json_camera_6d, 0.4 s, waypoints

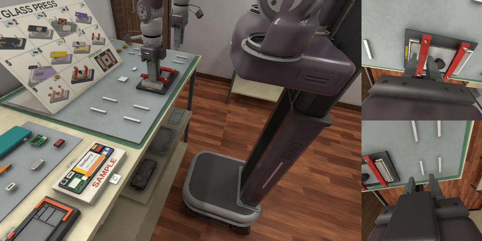R -10 -364 837, -7 73 68, 30 -63 71, 38. L -103 -177 705, -5 73 68, 30 -64 71, 27. Base. Camera 1253, 6 -73 -68
{"right": {"position": [-0.010, -0.364, 0.837], "rotation": [-0.952, -0.252, 0.172, 0.297, -0.634, 0.714], "gripper": 0.038}, "left": {"position": [-0.103, -0.177, 0.705], "rotation": [-0.952, -0.237, 0.192, 0.301, -0.639, 0.708], "gripper": 0.027}, "base": [0.000, 0.000, 0.000]}

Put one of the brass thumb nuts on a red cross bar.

{"right": {"position": [-0.010, -0.364, 0.837], "rotation": [-0.950, -0.252, 0.184, 0.306, -0.628, 0.716], "gripper": 0.038}, "left": {"position": [-0.102, -0.203, 0.680], "rotation": [-0.955, -0.233, 0.184, 0.293, -0.636, 0.714], "gripper": 0.027}, "base": [0.001, 0.000, 0.000]}
